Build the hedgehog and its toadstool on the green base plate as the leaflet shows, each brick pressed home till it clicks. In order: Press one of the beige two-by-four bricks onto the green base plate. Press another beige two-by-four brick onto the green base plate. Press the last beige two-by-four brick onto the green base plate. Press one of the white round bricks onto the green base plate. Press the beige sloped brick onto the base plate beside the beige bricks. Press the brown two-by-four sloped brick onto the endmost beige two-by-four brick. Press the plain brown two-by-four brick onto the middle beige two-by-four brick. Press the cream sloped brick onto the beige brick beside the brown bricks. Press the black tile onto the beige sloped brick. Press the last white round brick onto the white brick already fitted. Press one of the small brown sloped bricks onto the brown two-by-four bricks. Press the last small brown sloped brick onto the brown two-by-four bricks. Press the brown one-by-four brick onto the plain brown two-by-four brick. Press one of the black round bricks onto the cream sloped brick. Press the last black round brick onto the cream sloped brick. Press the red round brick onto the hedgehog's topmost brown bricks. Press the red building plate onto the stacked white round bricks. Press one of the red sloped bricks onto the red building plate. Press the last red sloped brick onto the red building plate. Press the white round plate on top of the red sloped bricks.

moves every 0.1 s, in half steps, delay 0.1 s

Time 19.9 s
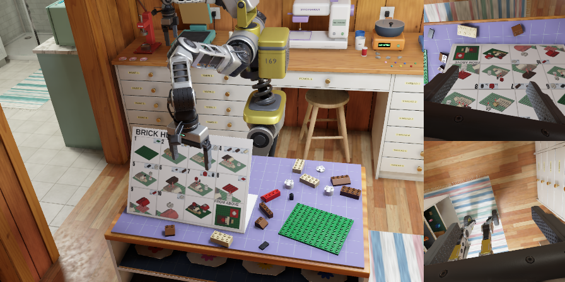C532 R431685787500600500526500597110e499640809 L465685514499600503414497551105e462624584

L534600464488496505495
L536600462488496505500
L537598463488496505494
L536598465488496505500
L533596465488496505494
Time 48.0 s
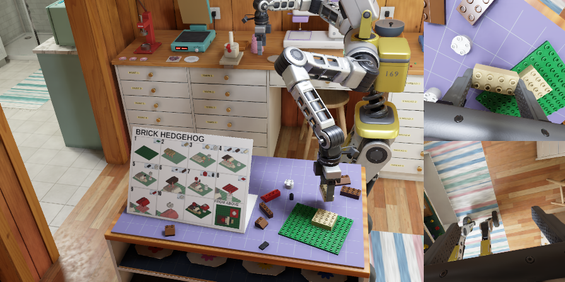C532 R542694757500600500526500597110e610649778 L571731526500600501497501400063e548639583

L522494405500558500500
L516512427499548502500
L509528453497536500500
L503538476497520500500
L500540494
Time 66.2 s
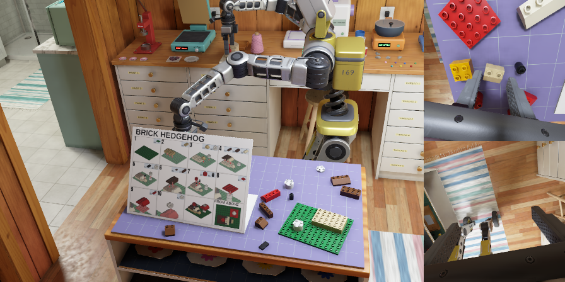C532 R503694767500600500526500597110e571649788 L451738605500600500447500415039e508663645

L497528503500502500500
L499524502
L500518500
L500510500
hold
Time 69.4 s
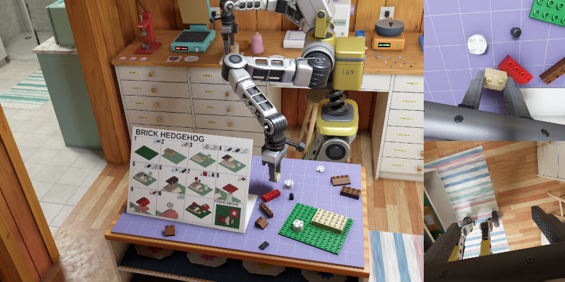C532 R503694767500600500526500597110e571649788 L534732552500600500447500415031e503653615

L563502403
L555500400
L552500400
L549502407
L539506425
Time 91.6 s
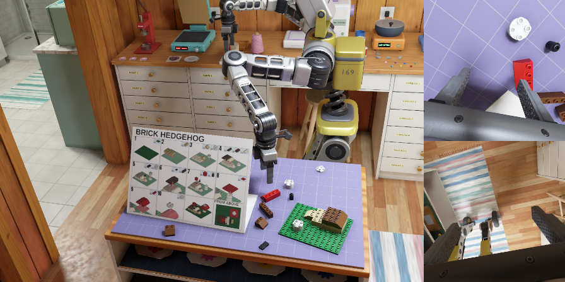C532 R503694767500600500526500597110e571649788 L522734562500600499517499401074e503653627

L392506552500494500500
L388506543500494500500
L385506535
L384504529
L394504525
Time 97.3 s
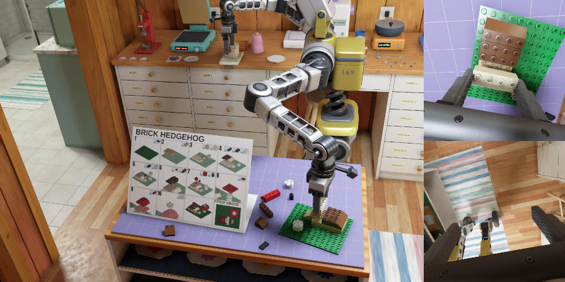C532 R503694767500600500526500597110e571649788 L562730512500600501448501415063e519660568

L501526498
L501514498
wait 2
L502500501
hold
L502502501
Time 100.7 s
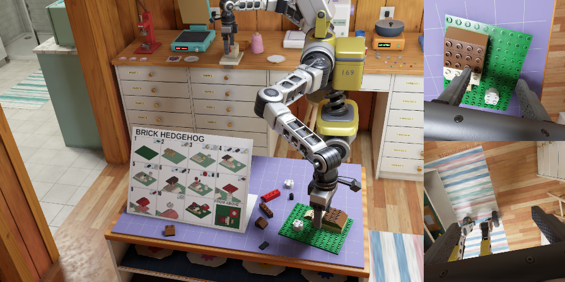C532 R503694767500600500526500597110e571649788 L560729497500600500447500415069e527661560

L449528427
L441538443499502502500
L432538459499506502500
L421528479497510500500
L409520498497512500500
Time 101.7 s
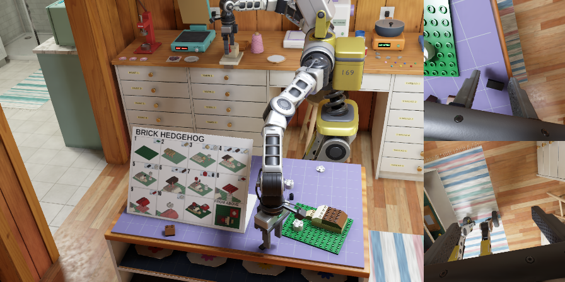C532 R503694767500600500526500597110e571649788 L521738485500600500431500427044e535667554

L473500516501508498500
L488502508
hold
hold
hold
L501508498
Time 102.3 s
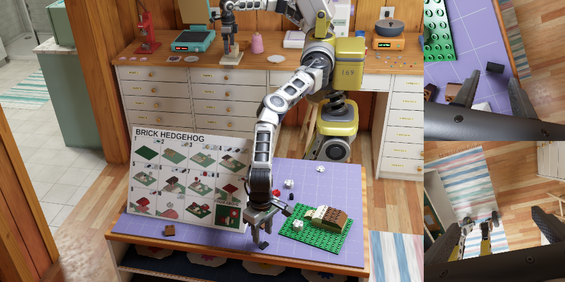C532 R503694767500600500526500597110e571649788 L513737489501600500427501432044e530666558

L500518500
L500528500
L498534499
L498530499
L501522498
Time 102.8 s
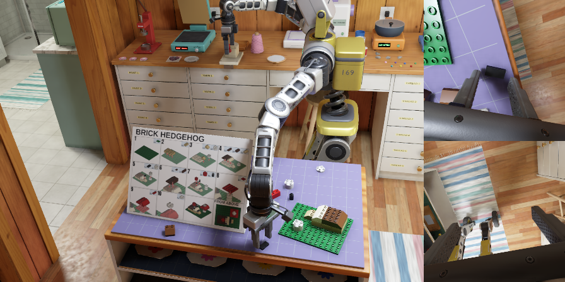C532 R503694767500600500526500597110e571649788 L513742489501600500427501432044e531670557

hold
L500504500
hold
L500500500499500502460
L500498500499500502460
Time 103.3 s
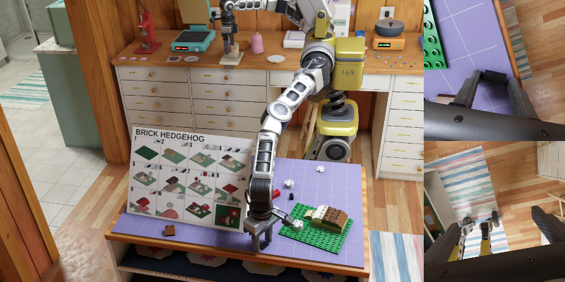C532 R503694767500600500526500597110e571649788 L513746489501600500427500432044e532672556

L499498502500500500469
hold
hold
hold
L504490501500498500500
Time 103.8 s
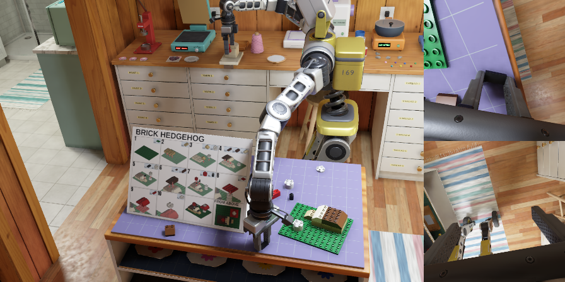C532 R503694767500600500526500597110e571649788 L513746489500600500427500432031e532672557

L510476506500496500500
L528468519500492500500
L549464532500490500500
L568464543500488500500
L585468552501486498500
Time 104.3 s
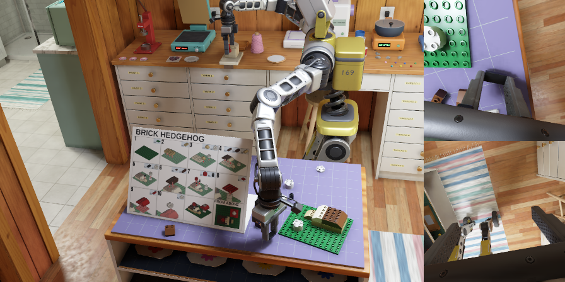C532 R503694767500600500526500597110e571649788 L521738494499600499431499427031e525662562

L596470560501484498500
L602470562501482498500
L598476561501484498500
L589484556501486498500
L568502543501488498500
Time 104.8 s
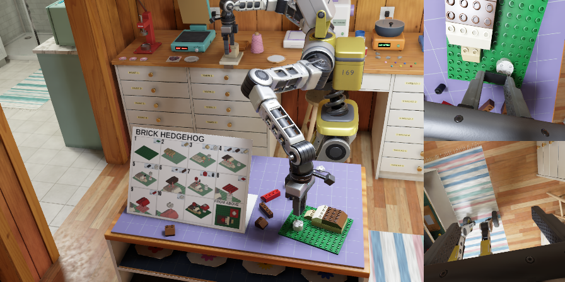C532 R503694767500600500526500597110e571649788 L545731509500600499442499419031e519649571

L540526527503490500500
L521538513
L510534501
L504522498
hold
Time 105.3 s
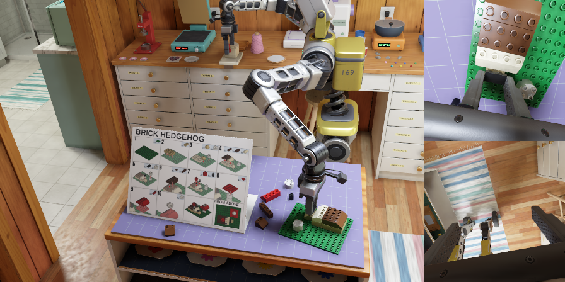C532 R503694767500600500526500597110e571649788 L555736515500600501448500415031e520649569

L500502500
hold
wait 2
L503502500
hold
hold
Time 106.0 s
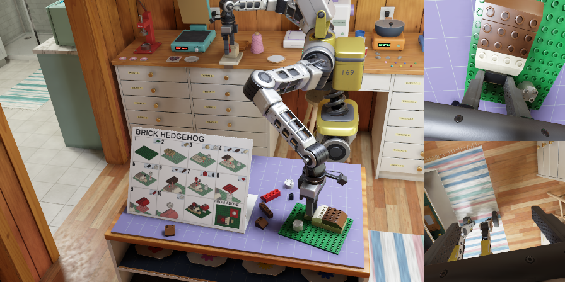C532 R503694767500600500526500597110e571649788 L556738515500600501448500415031e520650569

L500504500
hold
L501506498
L501506498
L500508500
L500512500
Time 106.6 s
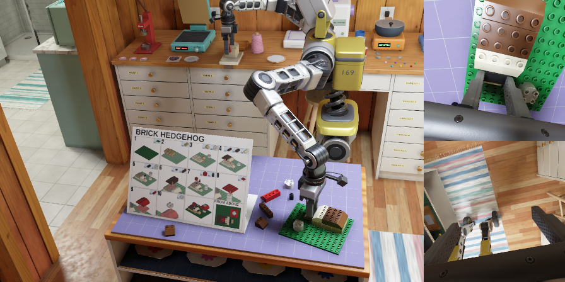C532 R503694767500600500526500597110e571649788 L556739515500600501448500415031e521650568

L500512500500498500500
hold
L500508500500500500500
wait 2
L500504500
L500502500500500500510
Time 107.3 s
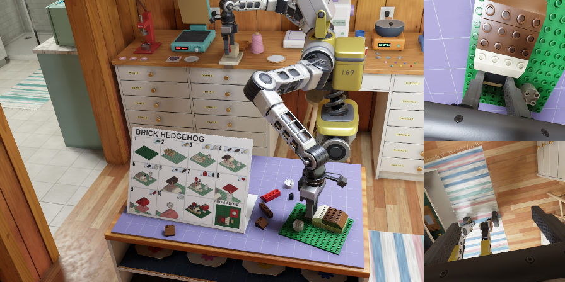C532 R503694767500600500526500597110e571649788 L556740515500600500448500415031e521651568

L500502500500500500507
L500500500
hold
hold
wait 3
L500486500
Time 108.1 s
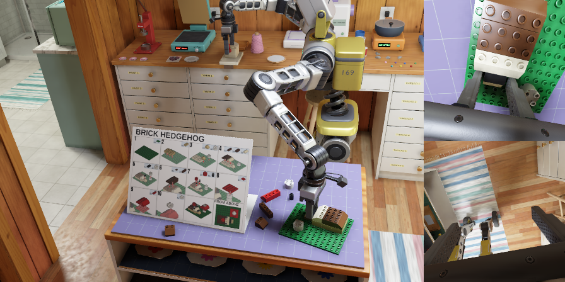C532 R503694767500600500526500597110e571649788 L556740515500600500448500415038e521651568

L499472504
L492460528500496500500
L485458553500490500500
L475474584500486500500
L471494607500486500503
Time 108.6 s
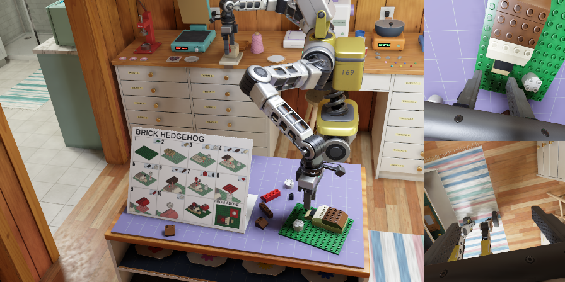C532 R503694767500600500526500597110e571649788 L554732521500600500451500413038e517646575

L468502616500486500500
L468506613500484500500
L473514598503486500500
L479520579503490500503
L486526549500492500500
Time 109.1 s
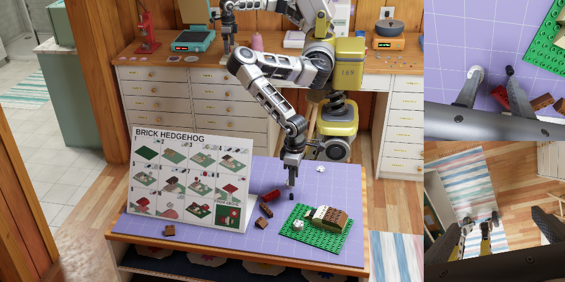C532 R503694767500600500526500597110e571649788 L547732548500600499462499407041e508639599

L494526522500494500500
L499516507
hold
hold
hold
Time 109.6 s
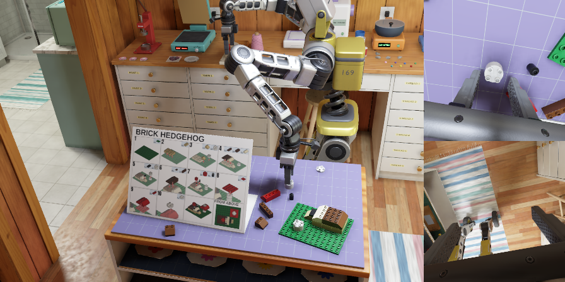C532 R503694767500600500526500597110e571649788 L544737557500600500468500405044e507640603

L500506500
L500514500
L500524500500502500500
L499528502
L500524500
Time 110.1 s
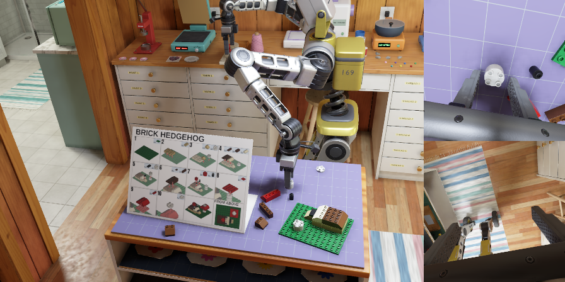C532 R503694767500600500526500597110e571649788 L544741558500600500467500406044e507642601

L500518500
hold
L500502500
hold
L500500500500500500460
L500500500500500500460
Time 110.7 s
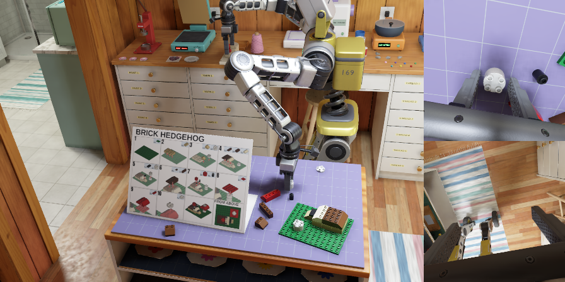C532 R503694767500600500526500597110e571649788 L544744558500600500467500406044e506644600

L500500500500500500469
hold
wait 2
L501488498
L499474492500502500500
L498462466500506500500
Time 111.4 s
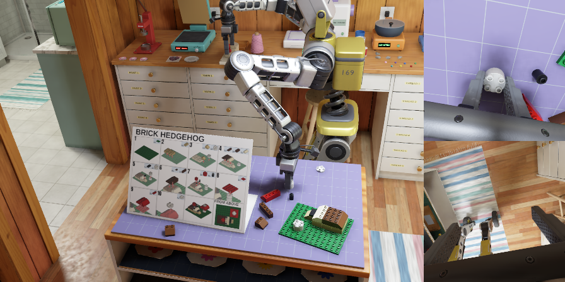C532 R503694767500600500526500597110e571649788 L544743557500600500467500406030e506644600

L498456438500510500500
L499464409500510500500
L498476390500512500500
L499482382500512500500
L497484381500512500500
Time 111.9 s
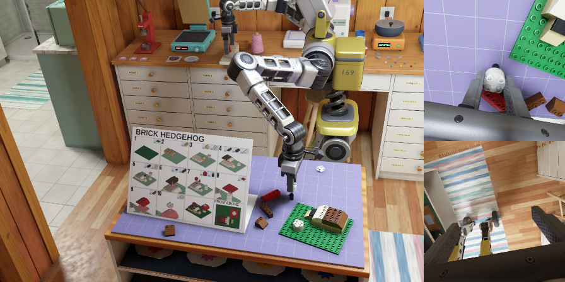C532 R503694767500600500526500597110e571649788 L544734538500600500459500409030e509644591

L497484384500510500500
L498488390499510502500
L498504411499510502500
L497522436497508500500
L496528465497504500500
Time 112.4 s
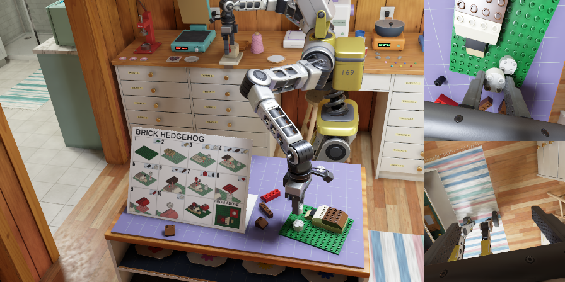C532 R503694767500600500526500597110e571649788 L544731509500600501449501414030e519651571

L496526489499502502500
L498516499
L500506500
hold
hold
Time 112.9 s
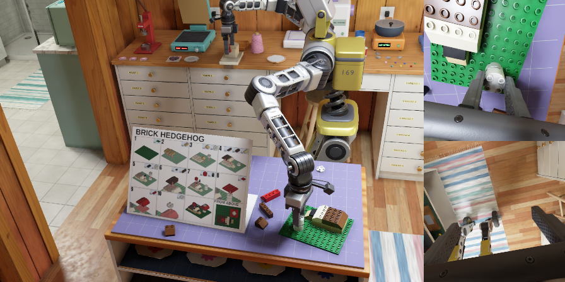C532 R503694767500600500526500597110e571649788 L543736504500600500448500415030e521654567

L499500502
L500502503
L500504503
hold
L500504500
L500504500
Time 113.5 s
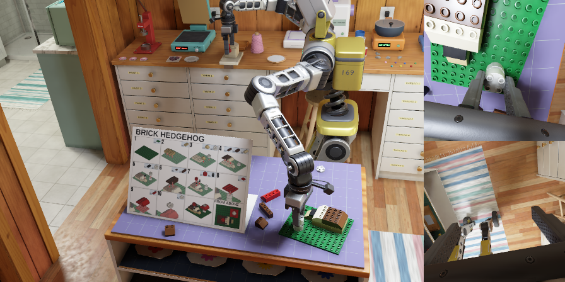C532 R503694767500600500526500597110e571649788 L543737504500600500448500415030e521654567

L500504500
L500506500
L500510500
L500514500500500500500
L500518500
L500520500
hold
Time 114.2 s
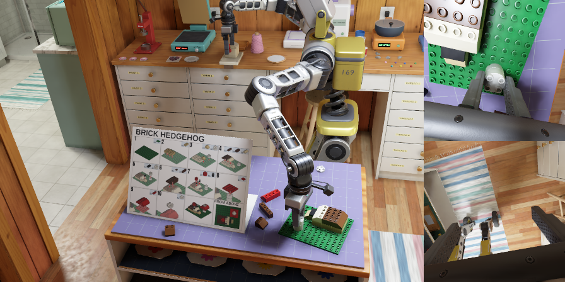C532 R503694767500600500526500597110e571649788 L543738504500600500447500415030e521654567

hold
hold
L500510500
L500504500500500500510
L500502500500500500509
hold
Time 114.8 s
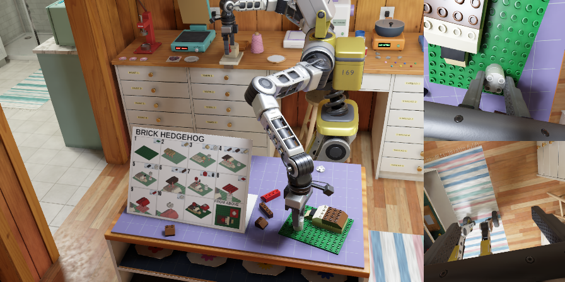C532 R503694767500600500526500597110e571649788 L543738504500600500447500415034e521654567

hold
hold
hold
L500488500
L496476502502500501500
L479464506506504508500
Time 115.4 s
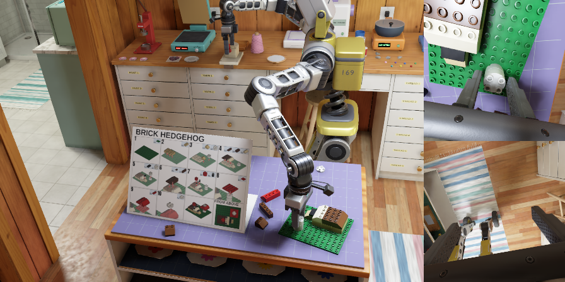C532 R503694767500600500526500597110e571649788 L543738504500600500447500415039e521654567

L457464510511508515500
L423484518517512526500
L397506524522514532503
L398520526523514531500
L415522522522512527503
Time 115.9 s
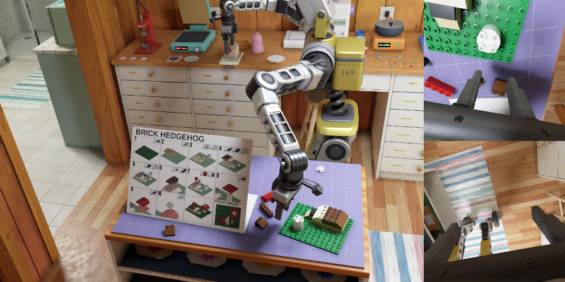C532 R503694767500600500526500597110e571649788 L527732508483598513440500420042e523650566

L447522512516508519500
L475520507508504512500
L492512503503502505500
hold
hold
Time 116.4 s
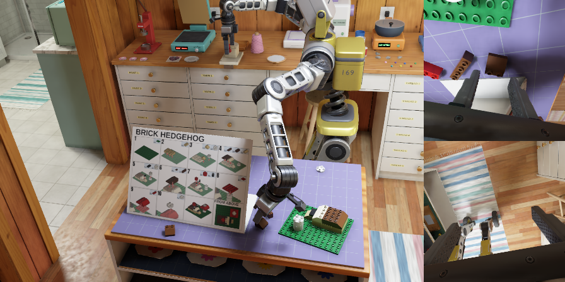C532 R503694767500600500526500597110e571649788 L514737512469591527435500424045e527653561

L500506500500498500500
L499514502
L502522501500498500500
L502526501
L500522500
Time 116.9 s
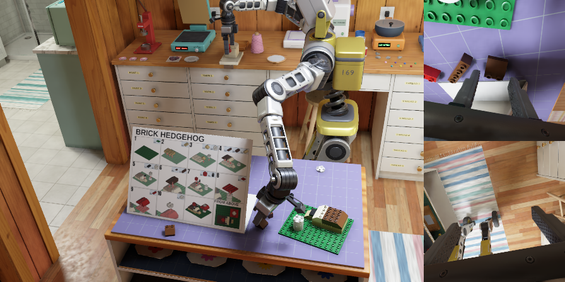C532 R503694767500600500526500597110e571649788 L514740512469591526436500424045e528655560

L498516499
L500508500
hold
L500500500
L500500500500500500460
